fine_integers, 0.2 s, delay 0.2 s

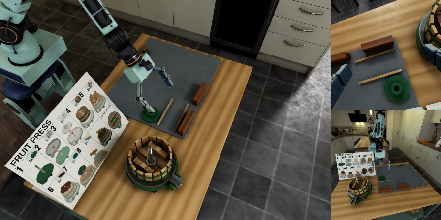R 671 46 1063, 60 -4 -80, -7 -100 0, 136. Base. Camera 948 -500 1867, -25 51 -82, 90 43 0
67086,4566,106287,29559,-988,9881,13563,0,0,0

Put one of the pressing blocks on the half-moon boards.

70646,7078,100612,29429,-575,10718,13563,-1,11,0
